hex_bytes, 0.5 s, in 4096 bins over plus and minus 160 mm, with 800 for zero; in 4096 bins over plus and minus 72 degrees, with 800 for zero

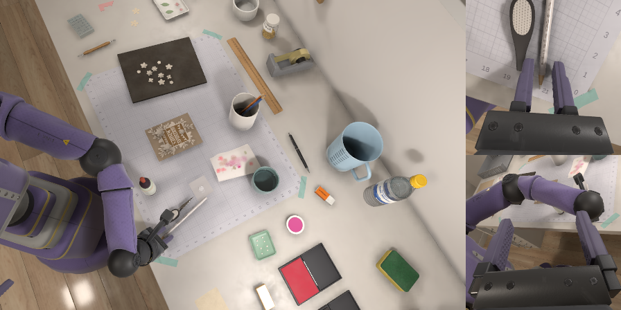R -264 552 -72, 57 26 78, 68 37 -63, 68. L -92 852 49, 36 86 36, 70 0 -71, 20. Camera 1627, 10 95 31, 99 -10 0

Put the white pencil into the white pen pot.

8008008008008008000007DF7FB842800800800B64
